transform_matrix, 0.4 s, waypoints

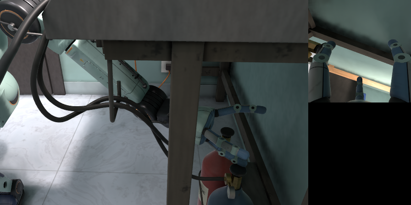R 170 838 468, 43 90 -11, 21 2 98, 142, tips 0 -73 150, 71 41 147, -71 41 147. Camera 690 651 884, -85 -4 -52, -4 100 0
matrix: -0.880 0.212 0.426 0.170 0.440 0.024 0.898 0.838 0.180 0.977 -0.115 0.468; gripper: 0.142; thumb: 0.000 -0.073 0.150; index: 0.071 0.041 0.147; middle: -0.071 0.041 0.147

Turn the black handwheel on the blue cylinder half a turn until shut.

matrix: -0.892 0.206 0.403 0.182 0.420 0.047 0.906 0.835 0.167 0.978 -0.128 0.449; thumb: 0.000 -0.113 0.127
